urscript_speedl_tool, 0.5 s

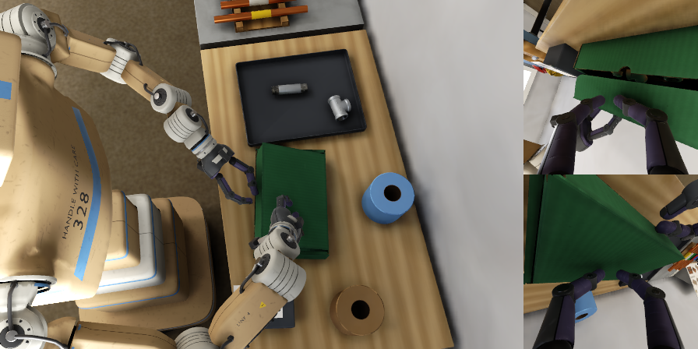R 84 1052 287, 19 80 57, -46 -43 77, 16, tips 0 -17 146, 0 16 147. L -15 1064 330, 68 44 -59, 50 31 81, 12, tips 0 12 145, 0 -16 147. Base. Camera 1181, 1 94 34, 100 -1 0

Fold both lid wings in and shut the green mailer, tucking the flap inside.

speedl(in_tool([-0.001, 0.000, 0.002, 0.00, 0.00, 0.00]), a=5) # right
rq_move(222) # right
set_thumb([0.000, 0.000, 0.000]) # right
set_index([0.000, 0.000, 0.000]) # right
speedl(in_tool([0.003, 0.005, 0.007, -0.01, -0.02, 0.01]), a=5) # left
rq_move(214) # left
set_thumb([0.000, 0.007, 0.001]) # left
set_index([0.000, 0.000, 0.000]) # left
set_base([0.000, 0.000, 0.000])
